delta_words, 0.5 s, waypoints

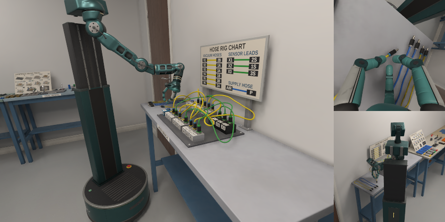R -14 296 1198, -48 87 13, -20 -25 95, 18, tips 0 -17 153, 15 9 152, -15 9 153. Base. Camera 1230, -2 30 95, 100 6 0

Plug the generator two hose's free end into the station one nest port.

R left 17 down 42 away 7 tipaway 0 open 1t500500500i500500500m501500500 B500500500
